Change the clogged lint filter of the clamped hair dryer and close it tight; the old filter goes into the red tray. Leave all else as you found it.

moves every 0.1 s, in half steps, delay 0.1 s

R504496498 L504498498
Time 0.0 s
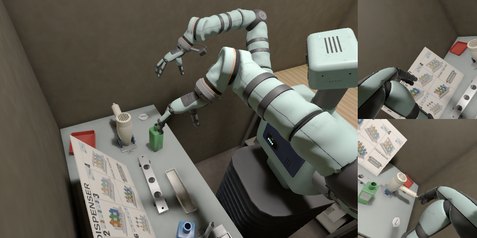C544 R502617437500600500404500473081t513490603i518589604m503590605e588571482 L510599346500600500596500527081t513510603i518411604m503411605e572559288

R504490498 L504490498
R506474499e501482502 L506474499e510476507
R506458499501500502500e502464504 L508456498501500502500e516456510
R506446499e497458508 L509446500e516450510
R506446499e493464508 L506448499e509456511
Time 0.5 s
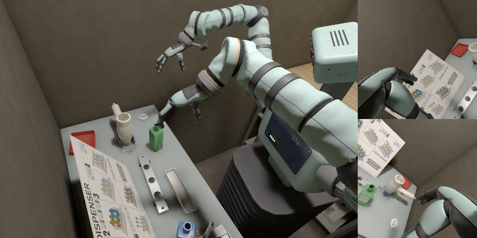C544 R503607438500600500404500473081t513490603i518589604m503590605e589565482 L511589347499600500596501527081t513510603i518411604m503411605e576551290

R502454499e493466508 L501456497e506462508
R499464498e491470509 L498464496e503464507
R497468499e491470509 L497468497e503466505
R498476496e491470509 L498478496500500500500e500468504
R501490497500500500500 L501490497
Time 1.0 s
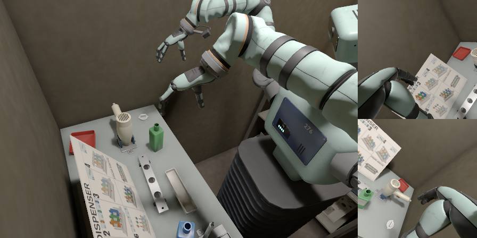C544 R502599438500600500404500473081t513490603i518589604m503590605e587556484 L510581346500600500596500527081t513510603i518411604m503411605e577541292

L503498497500500500500
hold
hold
hold
B500500501
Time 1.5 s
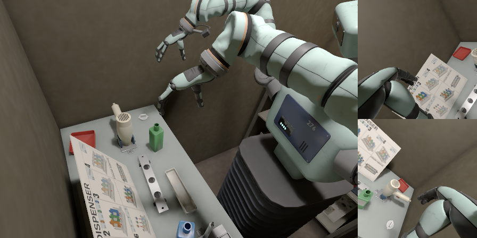C544 R502600437500600500404500473081t513490603i518589604m503590605e586556484 L509582346500600500596500527081t513510603i518411604m503411605e577541291

B499498507
B498496517
B496494528
B495492538
L504496500 B494489547
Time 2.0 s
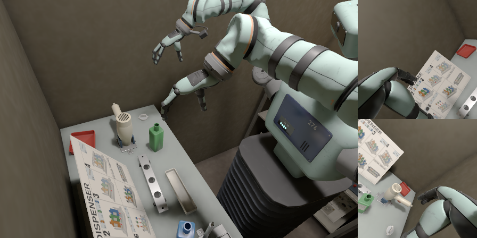C544 R497599429500600500407500464081t513490603i518589604m503590605e578556484 L513581338500600500593500536081t513510603i518411604m503411605e584540291

B493487556
B492486563
B491485569
B491483574
B491482577
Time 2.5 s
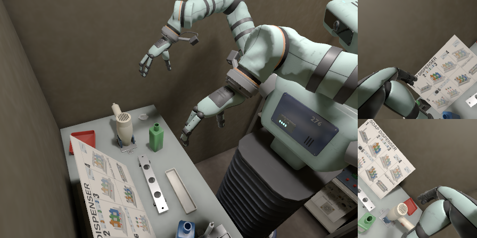C544 R487599403500600500419500441081t513490603i518589604m503590605e553556478 L526581321500600500581500559081t513510603i518411604m503411605e606540292

B490482579
B490482579
B491482577
B491483573
B491485569
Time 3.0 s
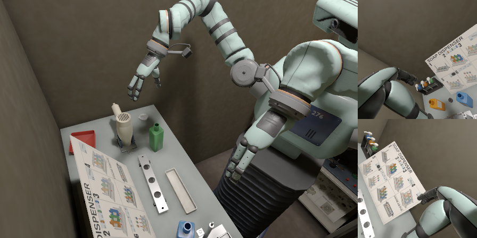C544 R484599376500600500437500422081t513490603i518589604m503590605e526556463 L544581307500600500563500578081t513510603i518411604m503411605e631540301

B492486563
B493487556
B494489548
B495492539
B496494528
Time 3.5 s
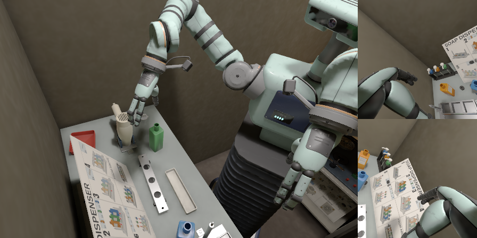C544 R487600354500600500455500411081t513490603i518589604m503590605e510556449 L560581299500600500545500589081t513510603i518411604m503411605e646540311

B498496517
B499498507
hold
hold
hold
R491496519500508500500
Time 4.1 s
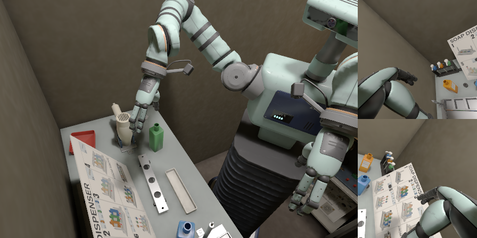C544 R488599352500600500457500410081t513490603i518589604m503590605e508556446 L562581298500600500543500590081t513510603i518411604m503411605e648540313

R479496540500518500500
R468496565500528500500
R457496584500536500500e549484544
R450496591501540502500e535504548
R446496593501542502500e527516545
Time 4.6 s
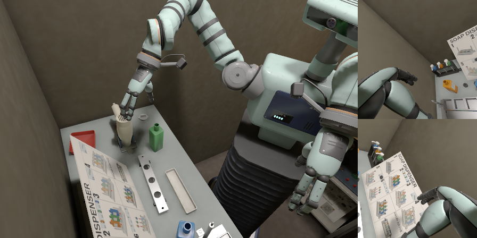C544 R479599367500600499437500422081t513490603i518589604m503590605e520552457 L562581298500600500543500590081t513510603i518411604m503411605e648540313

R446496593503544501500e524520542
R446498593503544501500e519524537
R448502592503544501500e513526534
R451512591503544501500e509526529
R458538576503544501500e509512516
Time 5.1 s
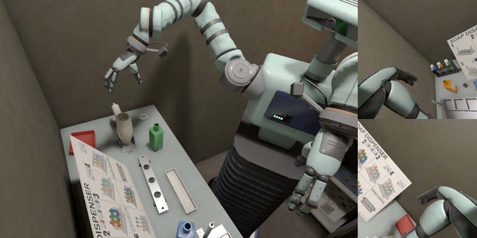C544 R464600393500600499411500453081t513490603i518589604m503590605e525558468 L562581298500600500543500590081t513510603i518411604m503411605e648540313

R468566559503544501500e504496500
R481588535503538501500e492490488
R494598511501530502500e477492480
R501598502501526502500e467500476
R503588501501522502500e464506475
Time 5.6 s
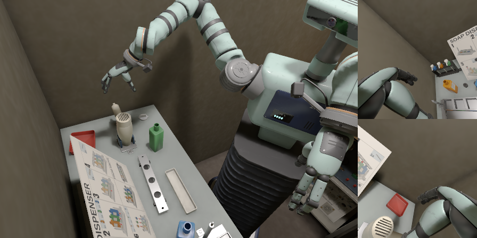C544 R457625403500600500401500489081t513490603i518589604m503590605e522558464 L562581298500600500543500590081t513510603i518411604m503411605e648540313

R504564500500512500500
R504542500500504500500
R503518503
R505504502
R504496500
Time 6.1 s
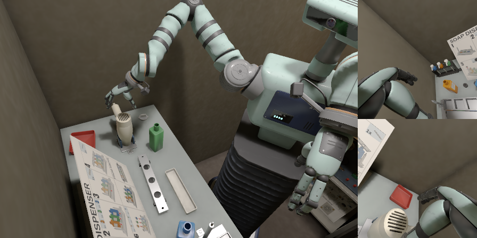C544 R458636403500600500400500495081t513490603i518589604m503590605e517559462 L562581298500600500543500590081t513510603i518411604m503411605e648540313

hold
hold
hold
R503494501
hold
hold
